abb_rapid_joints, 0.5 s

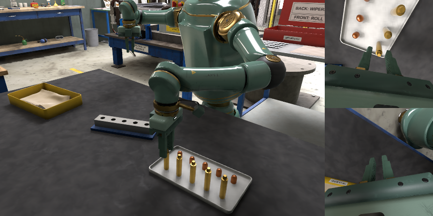R joints 97 59 -69 130 142 -130 49, 420 -239 194, 1 0 -100, -94 35 -1, 16. L joints 54 73 -38 90 113 -113 0, 492 512 74, 0 1 -100, 73 68 1, 32. Torso joints 192. Base. Camera 694 1054 486, -30 -85 -44, -94 33 0
T_ROB_R: MoveAbsJ [97.0,58.7,-68.7,130.1,142.1,-129.9,48.7], vmax, fine, tool0;
T_ROB_R: g_MoveTo 16.2;
T_ROB_L: MoveAbsJ [54.2,72.6,-37.6,89.9,112.8,-112.8,0.3], vmax, fine, tool0;
T_ROB_L: g_MoveTo 32.2;
Set_torso [192.4];
Set_base [0.0,0.0,0.0];

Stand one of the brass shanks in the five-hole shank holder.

T_ROB_L: MoveAbsJ [51.9,71.6,-37.6,88.8,109.7,-109.2,-2.0], vmax, fine, tool0;
